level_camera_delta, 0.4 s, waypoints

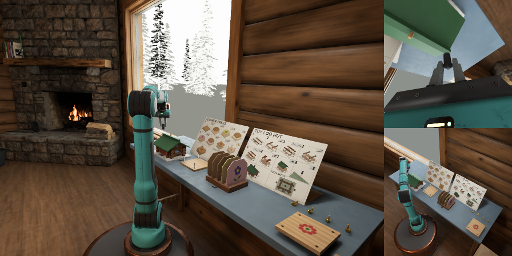R -205 328 1599, 2 94 34, -100 -1 8, 22. Base. Camera 540, 1 21 98, 100 -3 0

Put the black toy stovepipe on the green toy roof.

R562502438500507499478
